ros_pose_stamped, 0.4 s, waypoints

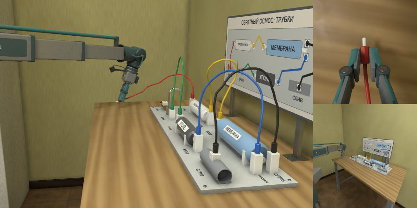R 813 -122 894, -28 21 -94, 58 81 0, 14. Base. Camera -339 -1092 1209, 81 54 -22, 55 -83 1
pose: {position: {x: 0.8128, y: -0.1215, z: 0.8945}, orientation: {x: -0.302, y: -0.937, z: -0.056, w: 0.169}}
gripper: {position: 0.0135}
base: {forward: 0.0000, left: 0.0000, turn_left: 0.000}

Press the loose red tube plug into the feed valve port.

pose: {position: {x: 0.8364, y: -0.2057, z: 0.9365}, orientation: {x: -0.310, y: -0.948, z: 0.022, w: -0.073}}
gripper: {position: 0.0000}
base: {forward: -0.0001, left: -0.0002, turn_left: 0.000}
